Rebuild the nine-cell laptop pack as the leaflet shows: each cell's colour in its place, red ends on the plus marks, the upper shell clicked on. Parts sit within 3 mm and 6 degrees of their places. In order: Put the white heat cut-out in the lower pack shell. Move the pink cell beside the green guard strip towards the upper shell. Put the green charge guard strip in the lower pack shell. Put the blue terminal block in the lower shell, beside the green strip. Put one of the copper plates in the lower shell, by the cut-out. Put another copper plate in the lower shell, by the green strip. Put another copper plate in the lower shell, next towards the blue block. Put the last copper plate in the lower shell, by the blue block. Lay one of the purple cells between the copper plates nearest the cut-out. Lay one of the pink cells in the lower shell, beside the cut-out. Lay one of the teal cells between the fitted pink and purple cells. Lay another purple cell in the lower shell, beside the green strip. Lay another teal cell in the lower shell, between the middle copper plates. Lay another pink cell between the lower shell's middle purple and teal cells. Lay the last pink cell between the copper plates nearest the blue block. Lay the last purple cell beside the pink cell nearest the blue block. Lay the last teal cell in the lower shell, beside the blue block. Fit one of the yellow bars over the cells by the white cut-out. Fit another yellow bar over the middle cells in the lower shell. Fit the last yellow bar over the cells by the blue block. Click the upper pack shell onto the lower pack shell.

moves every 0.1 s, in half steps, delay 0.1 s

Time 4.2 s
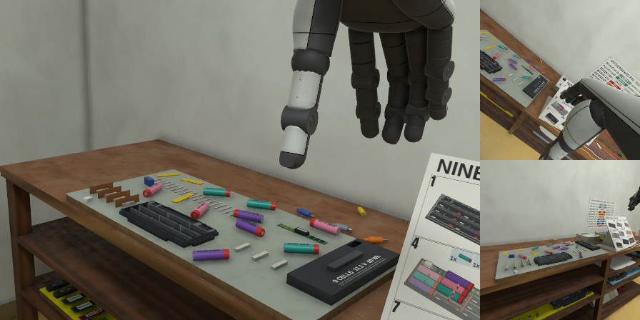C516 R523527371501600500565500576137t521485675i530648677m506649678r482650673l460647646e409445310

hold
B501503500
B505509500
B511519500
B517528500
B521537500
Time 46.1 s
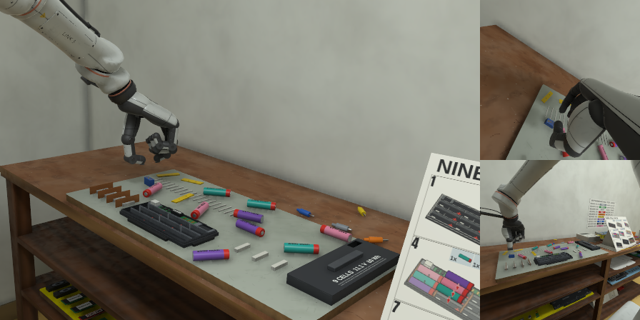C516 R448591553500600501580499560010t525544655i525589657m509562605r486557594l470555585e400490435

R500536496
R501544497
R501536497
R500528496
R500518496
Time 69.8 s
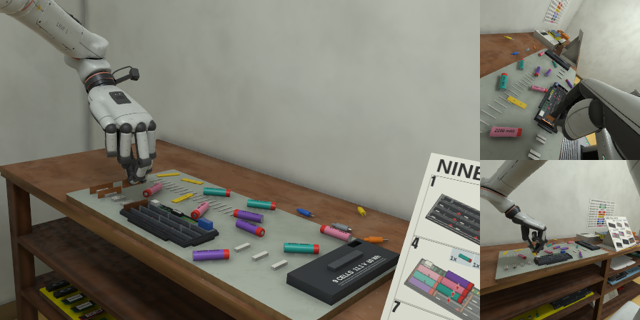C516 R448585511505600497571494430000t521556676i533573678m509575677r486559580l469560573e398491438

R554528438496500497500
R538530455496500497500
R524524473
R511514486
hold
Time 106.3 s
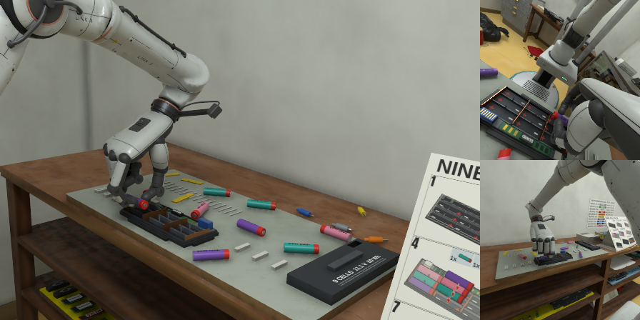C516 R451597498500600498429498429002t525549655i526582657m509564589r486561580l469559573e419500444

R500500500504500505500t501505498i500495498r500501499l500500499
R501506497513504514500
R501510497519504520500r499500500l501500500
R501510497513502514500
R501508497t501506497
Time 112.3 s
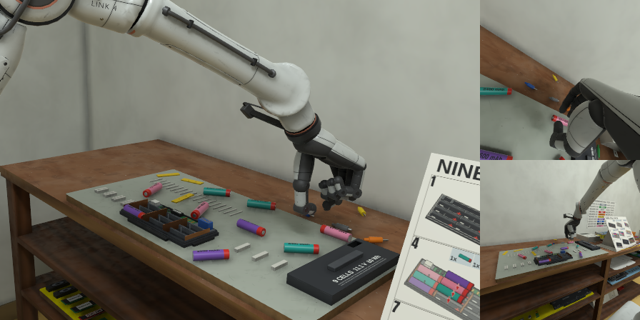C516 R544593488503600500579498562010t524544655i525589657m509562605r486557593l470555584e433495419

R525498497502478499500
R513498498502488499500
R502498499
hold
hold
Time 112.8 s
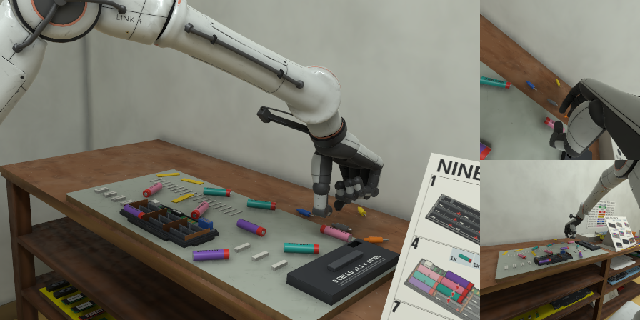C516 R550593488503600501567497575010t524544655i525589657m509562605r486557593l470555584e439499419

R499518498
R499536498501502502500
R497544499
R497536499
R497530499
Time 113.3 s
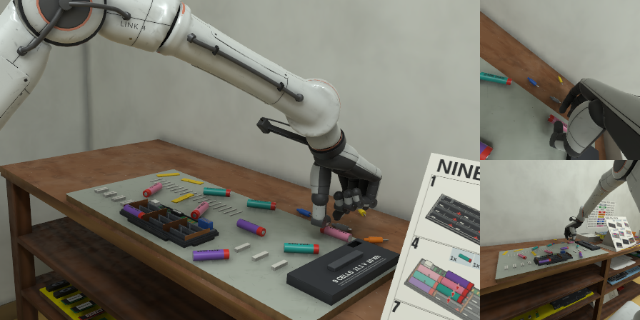C516 R550599488502600502567497574010t524544655i525589657m509562605r486557593l470555584e441501420

R497520499
R499508498
hold
hold
hold
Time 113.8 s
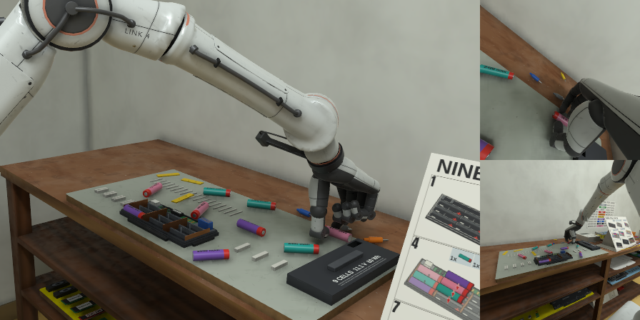C516 R550604488502600502567497574010t524544655i525589657m509562605r486557593l470555584e442502420

Rt500505500i501494500
R498498501
Ri500494500
Rt500503500i500494500
Rt500499499i500498499
Rt501503498i501495497m500500497r500500497l500501498
Rt501507496i501493495m500499495r500500496l501500496
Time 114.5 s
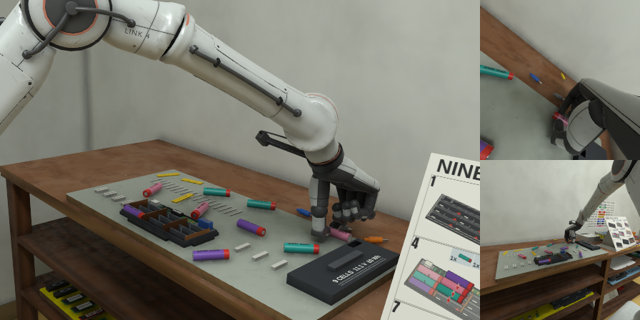C516 R550604488502600502567497574003t524548655i525583658m509562605r486557593l470555584e442502420

Rt501508496i501493496r500500496l501501496
R499492498t501509496i502492496m500500495r500500496l501501496
R499484498t501509497m500500495r500500496l501501496
R499470498r500501496
R497456499m500500496r500501496l500501497
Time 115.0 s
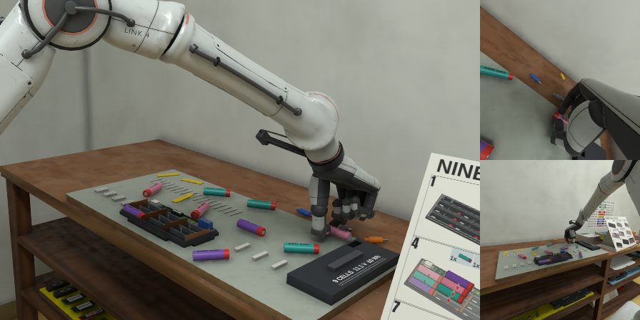C516 R550603488502600502567497574001t525549654i526581656m509561597r486557587l470557579e442501420

R494452501500504500500m500500496r500501496l500501497
R484464503500514500500
R474476506500524500500m500501497r499501497l500501497
R465480506500532500500
R462480505498536501500
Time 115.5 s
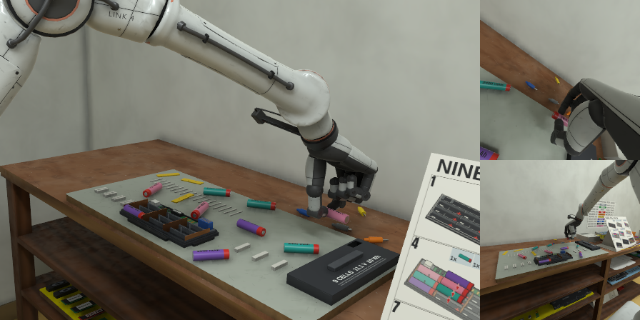C516 R547594488503600502574497567001t525549654i526582656m509561592r486558582l470558574e436497419

R461486508497536499500m500502498r500502499l500501499
R464494509497534499500
R463498507498534501500
R461498508498536501500r499502499
R458498509497540499500
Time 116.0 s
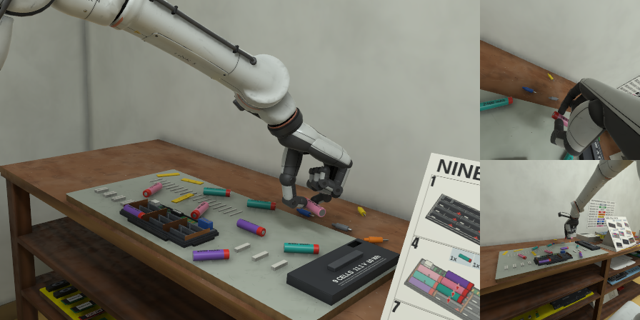C516 R537592490503600502592497539002t525549654i526582656m509564589r486560580l469559572e425492420

R455500508496544500500
R446498508496552502500
R435498512498564501500
R427498514497572499500
R423500515496576500500
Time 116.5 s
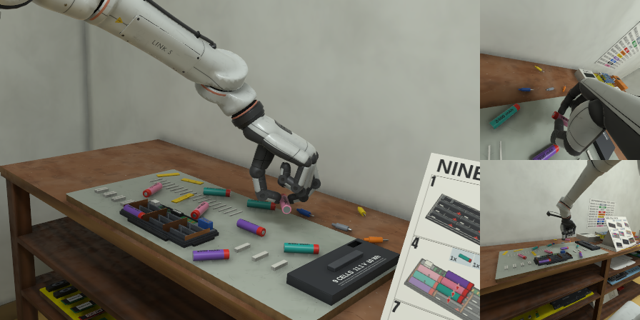C516 R524591493503600501600497493002t525549654i526582656m509564589r485561579l469560572e418490424

R419500517495580503500
R421500516495578504500
R418500515497580504500
R418500515497580504500
R420502514497578504500
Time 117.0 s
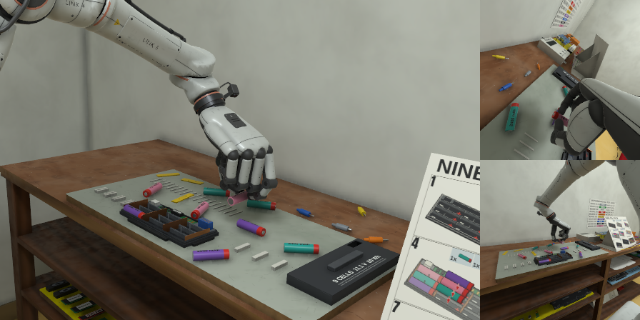C516 R503591497503600499569497428002t525549654i526582656m509564589r485561579l469560572e418496437

R418502515498580505500
R418502515498580505500
R420502514500578504500
R418502515500580504500
R418500515500580504500
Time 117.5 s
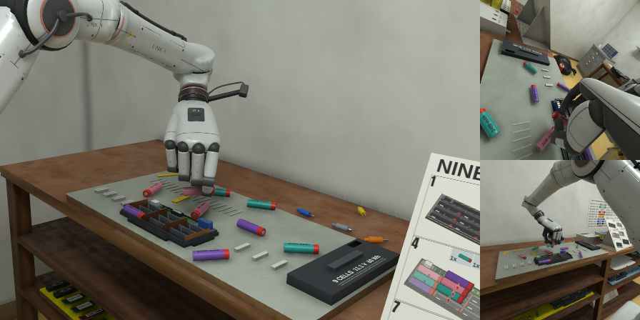C516 R482591501502600498503498400002t525549654i526582656m509564589r485561579l469560572e422505450

R420508514500578504500
R420518514503578505500
R434526510503566505500
R452528506502546504500
R472520502502526504500
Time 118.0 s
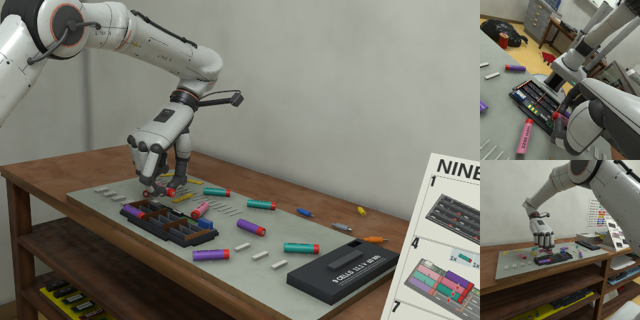C516 R462594505501600498438499422002t525549654i526582656m509564589r485561579l469560572e424508451

R489508501
hold
R499500498
hold
R498502496508502507500
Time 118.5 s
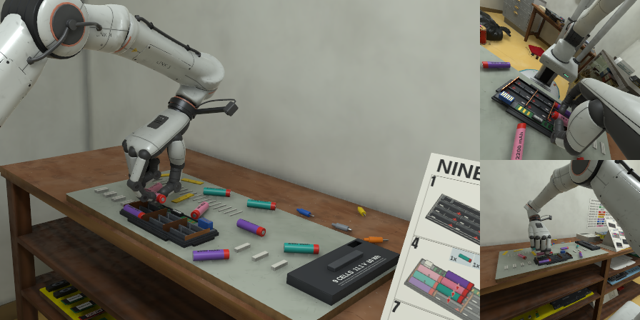C516 R459597506499600498429498429002t525549654i526582656m509564589r485561579l469560572e425508451

R500508496518506518500
R502512495518506518500
R501510497
R499506498504500503500
R502502495
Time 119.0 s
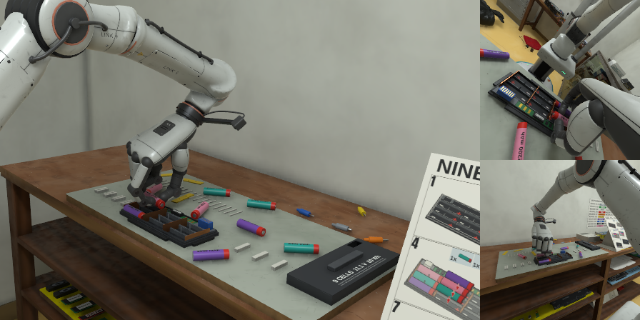C516 R458600506489599508427497431002t525549654i526582656m509564589r485561579l469560572e427507448

R504500494497500495500
R499502498489500487500
R496508502487500486500
R496512502490500489500
R497510499496500495500
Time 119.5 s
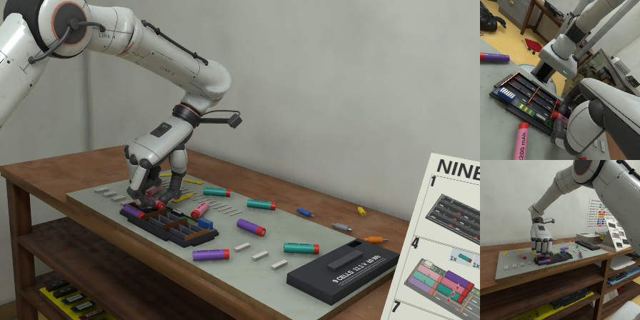C516 R458602506496600502427498432002t525549654i526582656m509564589r485561579l469560572e426508450

hold
R499500498500500500500
hold
hold
Rt501504498i500496498
Rt500501500i500499500
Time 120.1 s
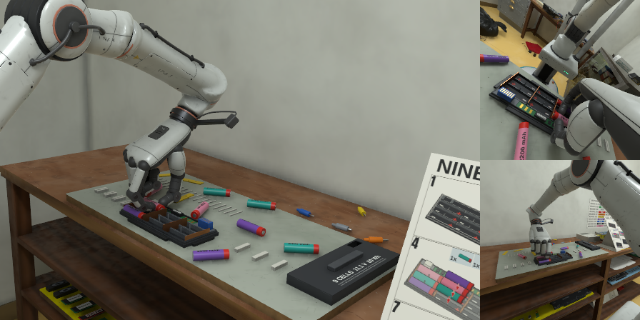C516 R458603506498600500427498432002t525549654i526582656m509564589r485561579l469560572e426508451

Rt500499500i500501500
Rt500498500i500502500
Rt500498500i500503500
Rt500497500i500504500
Rt500497500i499508501m500499506r500497504l501498504
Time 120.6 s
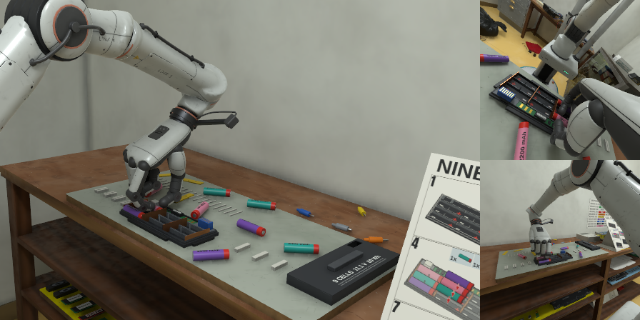C516 R458603506498600500427498432005t525547654i526582656m509564589r485561579l469560572e426508451

Ri498509501m500499508r501496505l500498504
Ri498508501m500499508r500497509l501497508
Ri498505501m499500508r500499507l500499505
Rm499499508r500499505l501500504
R499498498m500499505r500500503l501500502
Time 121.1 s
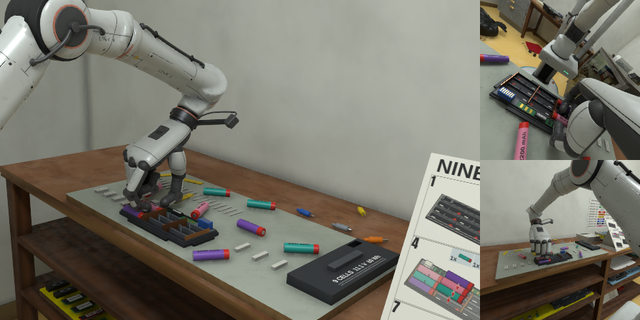C516 R458603506498600500427498432011t524544654i525590656m509562599r486557588l469556580e426508451

R499492498i499501501m500500503r500500503l501500502
R499482498m500500502r500500503l500500502
R501470497i500498500l500500502
R501458497i501497499
R510462493500498500500r500500501l501499501
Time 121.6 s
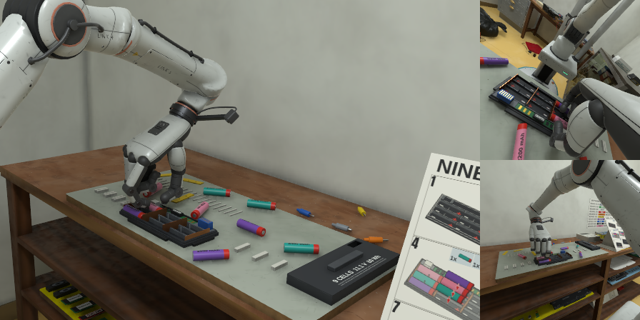C516 R458599506498600500427498432012t524544654i524592657m509561605r486557593l469556583e425507450

R528476484500492500500i500498499l501499501
R551488473500484500500
R572494461497478499500i500499500
R585496454497474499500
R588498453500474500500
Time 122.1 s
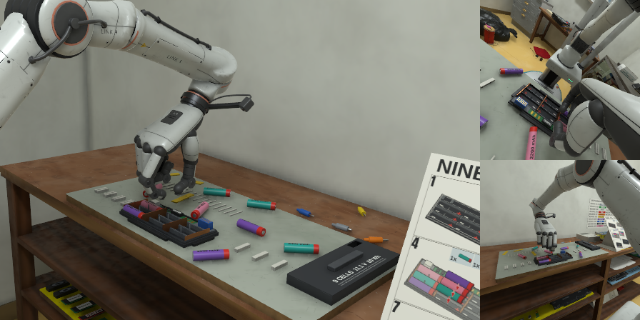C516 R468593501498600500435498424011t525544654i525590656m509561605r486557594l470555584e428507448

R588500453499474498500
R587500451499474498500
R588500453499472498500
R590500452498472496500
R590500452498472496500
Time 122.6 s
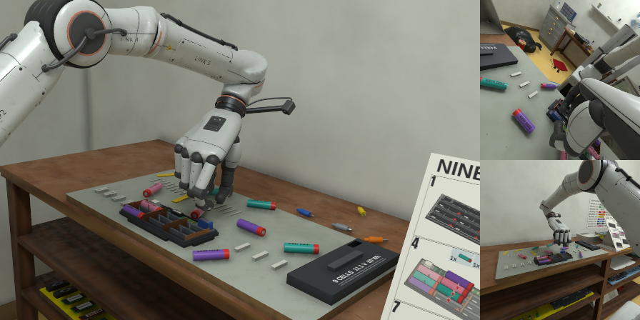C516 R492593488497600500455498410010t525544654i525590657m509561605r486557594l470555584e435511446

R587498451498474496500
R586498454498474496500
R588500453499472498500
R586500454501472497500
R588498453500474496500
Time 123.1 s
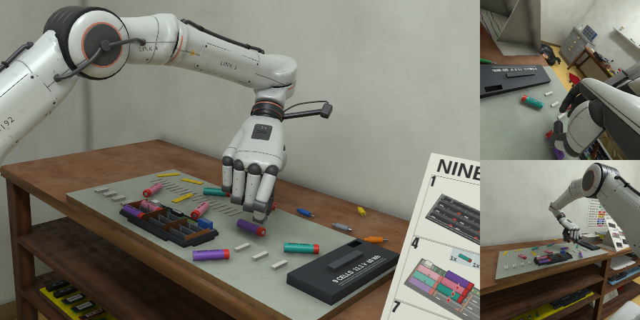C516 R516593475498600498479498402010t525544654i525590657m509561605r486557594l470555584e442514443

R575498461500478496500
R553498472501482497500
R530498483
R512498492498496496500
hold
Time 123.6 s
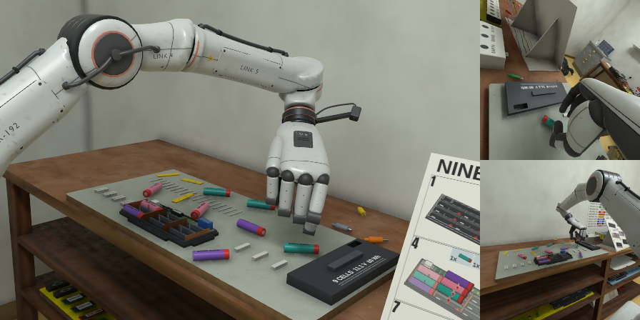C516 R533593466499600498497498400010t525544654i525590657m509561605r486557594l470555584e447516440

hold
hold
R500518500501502497500
R501538502
R498544501
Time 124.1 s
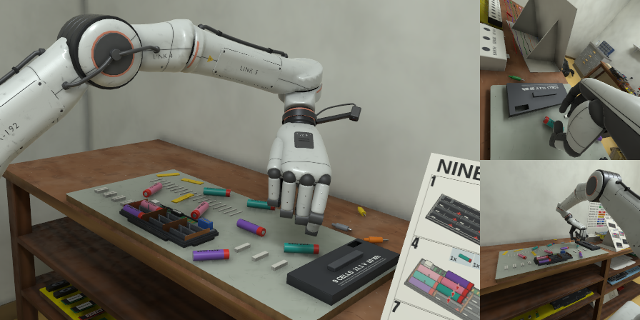C516 R534594466500600497497497400010t525544654i525590657m509561605r486557594l470555584e447516440

R497536499
R497526499
R499520498
hold
hold
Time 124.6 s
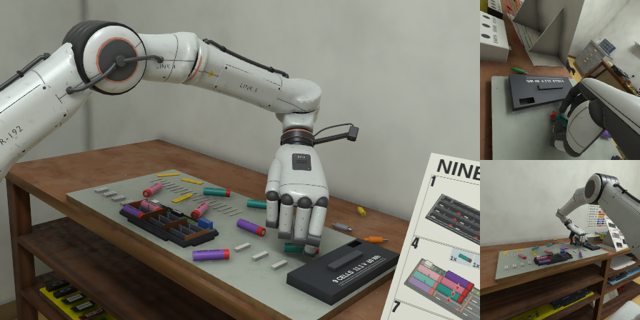C516 R534604467501600497497497400010t525544654i525590657m509561605r486557594l470555584e448519441

R497498499
hold
Rt500502500i500497500
Rt500504500i500495500
Rt500504500i500495500
Rt500503500i501495500
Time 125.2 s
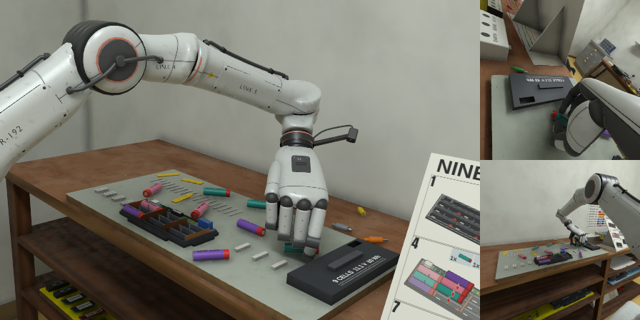C516 R533605467501600498497498400008t525546655i525588657m509561605r486557594l470555584e448518441

Rt500503500i501495500
Ri501495500
Rt500500499i500498499
Rt500503498i500496497m500501497r500501497l500500498
Rt501507496i501493495m500500495r500500496l501500496
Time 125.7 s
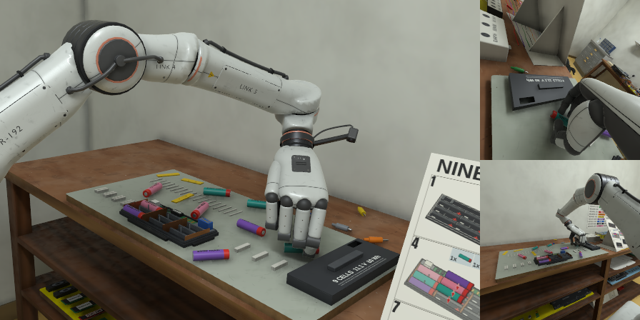C516 R533604467501600498497498400003t525548655i526583658m509561605r486557594l470555584e448518441

Rt501508496i501493496r500500496l501501496
R499496498t501509497i502492497m500500495r500500496l501501496
R499488498m500500496r500500496l501501496
R499478498m500500496r500501496
R500464500i501491496m500500496r500501496l500501497
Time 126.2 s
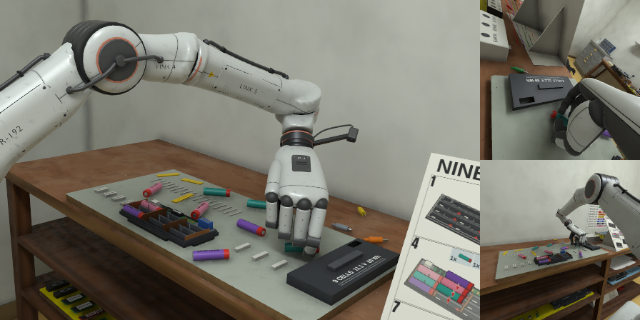C516 R533604467501600498497498400001t525549654i526582657m509562598r486557588l470557579e448518441

R496452502500502500500m500500496r500501496l500501497
R483454506500506500500m500500496r500501496l500501497
R462466514500510500500m500501496r499501496l500501497
R435476527500516500500
R414480538500522500500m500502498r499502498l500501498
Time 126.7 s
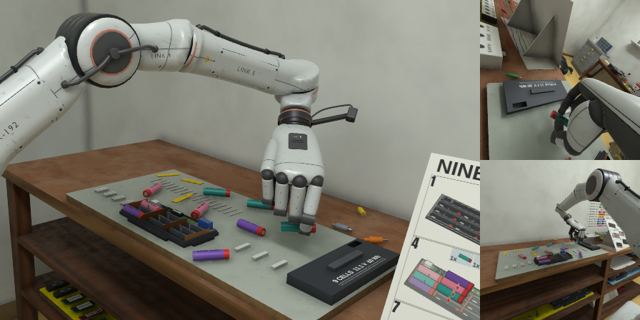C516 R530594468501600498493498400002t525549655i526582657m509562592r486558582l470558574e446515441

R405488542498526501500
R402496541499526503500
R402500541499526503500
R402498541501526502500
R398500543501528502500
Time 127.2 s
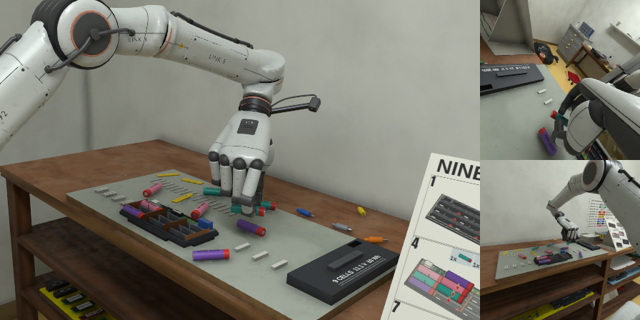C516 R506591479501600498471498404003t525549655i526582657m509564590r486560580l469559572e437510443

R400500542499528503500
R400500542500526504500
R403498543502526504500
R400498542501528502500
R402502541501526502500
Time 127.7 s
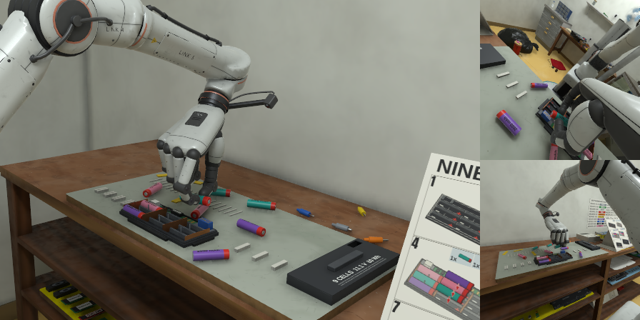C516 R479591491500600498448498415003t525549655i526582657m509564590r486560580l469559572e429506445

R406512539502526504500
R411520537502524504500
R435526527501518502500
R459524516503512501500
R483514506
